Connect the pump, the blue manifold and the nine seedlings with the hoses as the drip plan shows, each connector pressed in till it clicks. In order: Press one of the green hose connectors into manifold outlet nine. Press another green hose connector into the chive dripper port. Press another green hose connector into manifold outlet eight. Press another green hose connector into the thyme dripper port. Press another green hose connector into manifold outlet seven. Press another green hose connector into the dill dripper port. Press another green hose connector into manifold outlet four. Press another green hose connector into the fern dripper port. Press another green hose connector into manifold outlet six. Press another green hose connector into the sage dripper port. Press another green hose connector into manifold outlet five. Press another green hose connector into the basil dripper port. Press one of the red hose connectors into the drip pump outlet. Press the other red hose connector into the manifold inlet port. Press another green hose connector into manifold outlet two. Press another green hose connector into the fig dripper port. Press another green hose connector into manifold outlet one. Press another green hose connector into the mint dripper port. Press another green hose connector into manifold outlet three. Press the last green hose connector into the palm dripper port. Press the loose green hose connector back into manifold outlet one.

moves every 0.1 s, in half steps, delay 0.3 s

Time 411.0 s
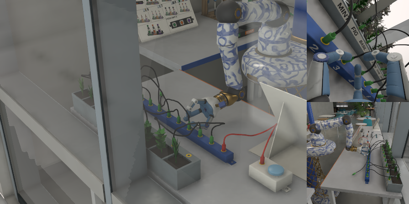C528 R519739654418513444446451568034t500474632i523513631m480511632e562650698

Rt500504501
hold
R508496506
R518492513t500501500
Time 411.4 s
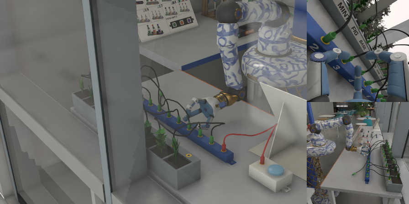C528 R519739654418513444446450568038t500472632i524514632m478513633e563650698

R536488523
R548488533
R560486541
R565484545500500500500
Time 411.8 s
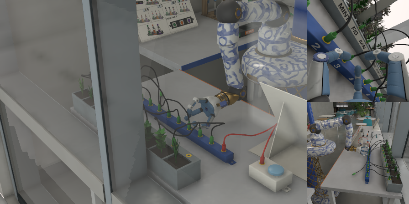C528 R520739655418513444446450568036t500474633i522513632m478513633e563649698

R533452544512504492500
R483414541528508482500
R447404553546508468500
R433418573555506457500
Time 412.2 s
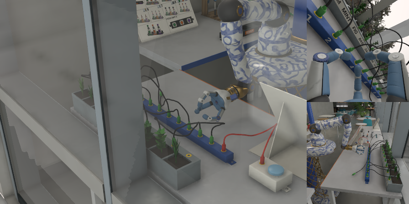C528 R532735664418514444446450568035t500474633i522513632m478513633e564648697

R434438595556502451500
R440456611553498447500
R443472619548494445500
R442482621542492442500
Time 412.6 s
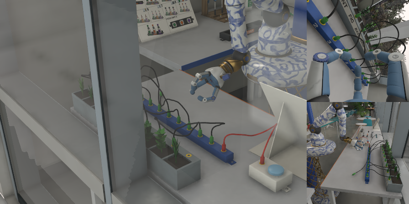C528 R526721673420538454440445558035t500474633i522513632m478513633e575612718

R439490624535488439500
R436492625526484435500
R435502626518482438500
R437516623508480444500
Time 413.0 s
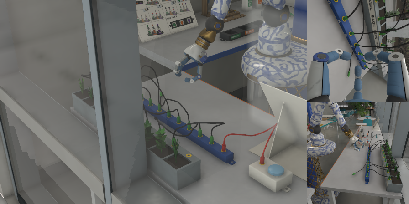C528 R513714699446581475417456535035t500474633i522513632m478513633e588596737

R449552602503482460500
R464592578500488480500
R480618553501492494500
R491624533
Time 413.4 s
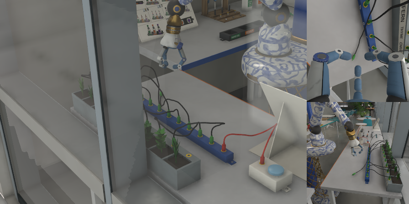C528 R503714722483597483403486521035t500474633i522513632m478513633e573603748

R498604519
R501572507
R502538501
R502516501
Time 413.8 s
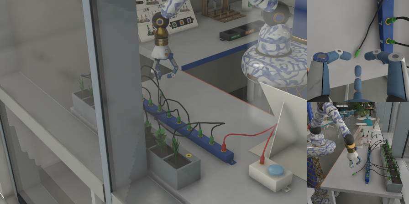C528 R497733737498598482401501512035t500474633i522513632m478513633e557618754

hold
hold
hold
R482522487499492502500t500501500m501499500
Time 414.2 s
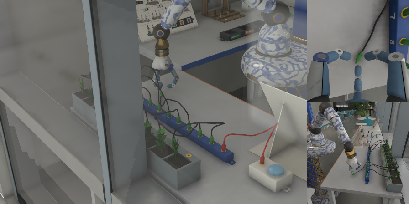C528 R497746739498598482401500512035t500474633i522513632m478513633e552623755

R466542478499484502500i499499500
R471548482t500504498i495497497m505497497
R487538494t500504500i496498500m503498500
R500528500t500502499i498499499m503499499
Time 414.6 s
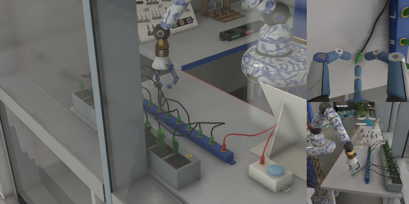C528 R496747738497598482401499510035t500475633i522513632m478513632e551625754

R502520501t500503498i496498498m505497498
R502512501t500502500i498498501m502499501
R503508499500498500500t500503501i498498502m501499503
R505506498t500503502i498499502m500500504
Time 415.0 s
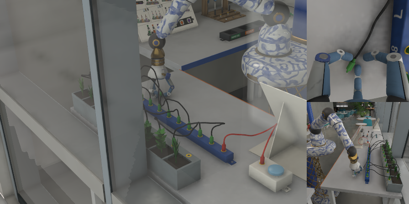C528 R492756736498598482400499505027t500478632i519511631m482510631e547633754

Ri496498501
R505508498t500503501i496498500m501499503
R505508498t500503501i496498500
R505508498t500503501i496497500m501498503
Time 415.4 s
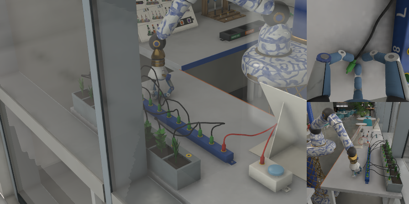C528 R492756736498598483400498504019t500482631i517509632m486509629e546633753

R505508498t500498501i496498500m496501503
R505508498i495497500
R505508498i495497500
Ri495497500
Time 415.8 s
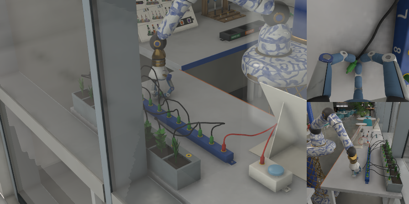C528 R493756736498598483400498504012t500485632i512507633m489508630e547633753

Ri495497500
Ri495497500
hold
Ri496497500
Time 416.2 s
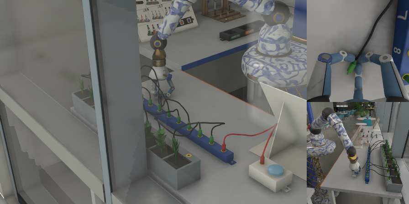C528 R493756735498598482400498504011t500483632i508505633m488509630e547632753

Rt500500501i498499500
Rt500504499i496497497m501497500
Rt500507497i492495493m506495497
Rt500509495i489493490m509493495
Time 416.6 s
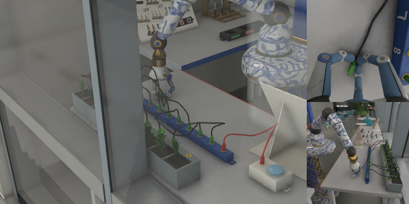C528 R493756735498598482400498504008t500483632i504502632m488509630e547632753

R502504501m508494495
R502500501t500508496i489493491
R502496501
R502490501m506495496
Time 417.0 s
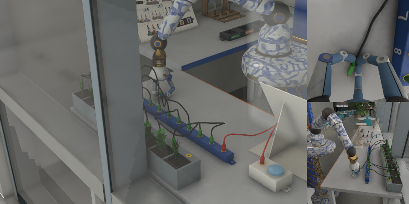C528 R493757735498598482400499504003t500485631i502502631m491507629e547632753

R500482500t500506497i492495494m503497498
R500474500t500504499i494496497m500498500
R503468497
R507460494i494496496m501498499
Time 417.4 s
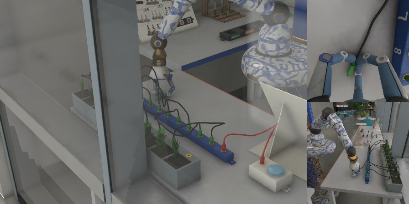C528 R494756735498598482400499504003t500485631i503502631m491507629e547632754

R522444475501502498500t500505498i493496495
R541424450502504496500m502498499
R560416427500508496500t500505497
R572420412500510496500t500506496i492494493m504497497
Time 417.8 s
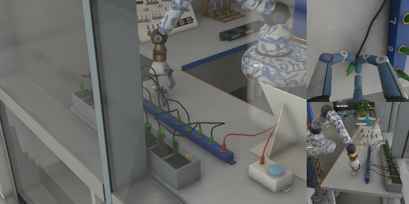C528 R494750735498598482400499504004t500485633i502502633m490507630e550627753

R578430404499512497500t500507496i490493492m505496497
R579436400500514500500t500508495i489493491m506495496
R578440397497514505500t500509494i488492489m507494494
R577442395494514508500t500510494i487492489m508494494
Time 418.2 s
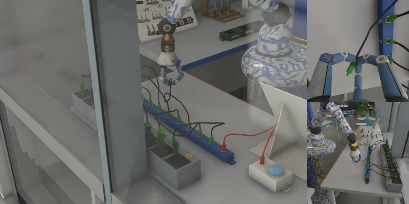C528 R505733721499598482400500509003t500486633i502502633m491507630e562613745

R575446394490516513500t500507496i491494493m504497497
R572448392486516516500t500505497i493495494m502498498
R569448389483514518500
R564450386478514519500i493495494
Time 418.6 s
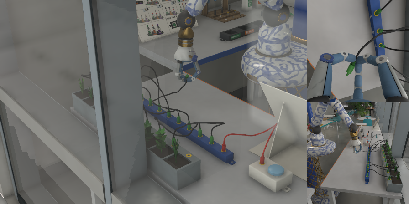C528 R521720700493598481402497520002t500486633i502502633m491506630e578602737

R558452384472514518500
R551454380468514516500t500506497i492494494m504497498
R542460376464514516500t500507496i491493492m505496497
R534462370461512517500t500508495i489493491m506495496
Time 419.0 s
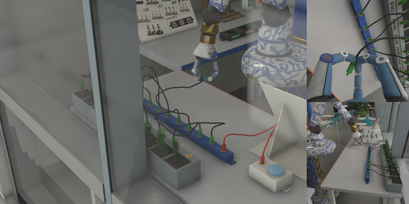C528 R534711679480594473405488530003t500486633i502502633m491507631e595595732

R519466368457512517500t500509494i488492489m507494494
R504468367455512517500t500510494i487491488m509494493
R484472367451514519500t500511493i486491487
R466472370450512523500e472546427
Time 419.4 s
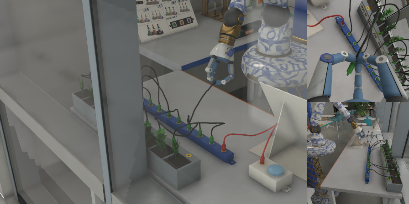C528 R543701654466582455411486543003t500486633i502502634m491507631e604594727

R448478375448510527500e461560418
R430484380448510531500
R415496388455510536500
R404508398463508538500
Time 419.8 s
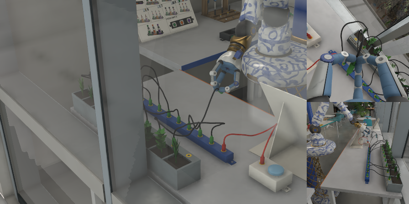C528 R542693622450556434417492556002t500487633i502502633m491506631e602601714

R409538416472506531500
R421572437484504521500m510493492
R445602461494504513500
R466624482
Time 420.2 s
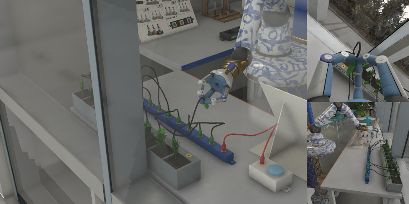C528 R528690600438525426422493563002t500487633i502502633m491506631e593619695

R482612496
R489582504e491568482
R494544504t500510494i487491488m509494493
R497518503t500507496i490493492m506496496
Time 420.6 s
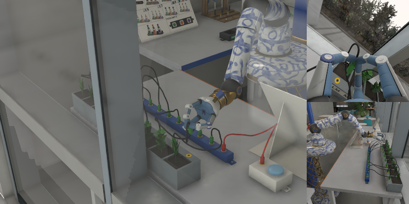C528 R515705588433510426426489566002t500487633i502502633m491506631e585644684

Rt500505497i493494494m503497498
hold
hold
hold
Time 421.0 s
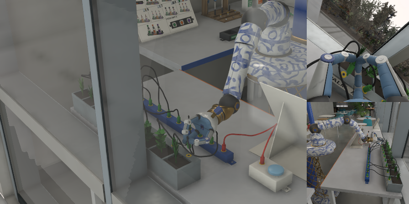C528 R513720588433509426426489566002t500487633i502503633m491507631e584653681

R500500500
R501502498502506501500
R500506491506526505500
R499510484512546508500
R504512478516554509500t500506497i492494493m504496497
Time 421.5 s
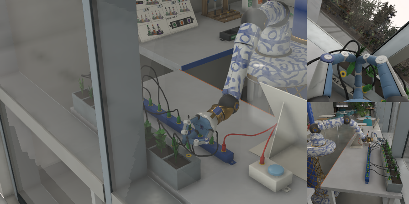C528 R513720588433509426426489566003t500486633i502503634m491507631e584653681

R504514482515550507500t500507496i490493492m506495496
R503512493510532502500t500508495i489492490m507495494
Rt500509494i488491489m508494493
Rt500508495i490493491m506495495
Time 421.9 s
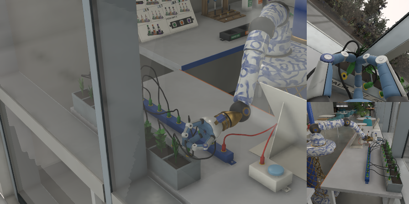C528 R512722586416510447446481582003t500486633i502503634m491507631e591663676

Rt500506497i493494494m503497498
hold
Rm503497497
Ri492494493
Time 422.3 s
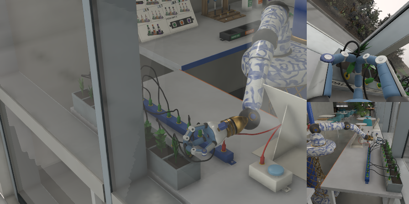C528 R512723585409512460458476588002t500487633i502502634m491506631e593671675

Rm504497497
hold
R500500500498500499500
R498498508488502488500
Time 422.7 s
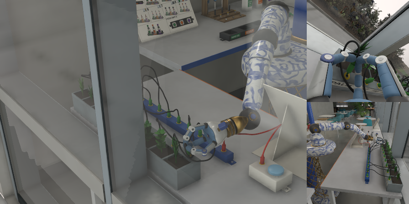C528 R512723585409512460458476588003t500486633i502503634m491507632e593671675

R498498514480504477500
R498496514483502479500m504496497
hold
R500500500499500497500
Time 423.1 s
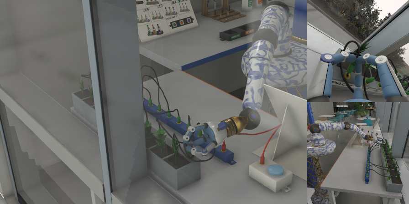C528 R512723586410513459458481588003t500486633i502503634m491507632e593670675

hold
hold
hold
hold
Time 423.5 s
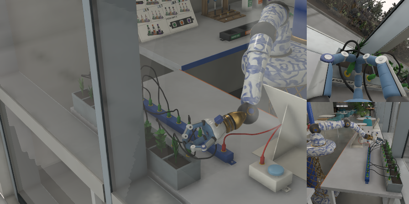C528 R512723587411518459457491590003t500486633i502503634m491507632e592665676

hold
hold
hold
R493506501
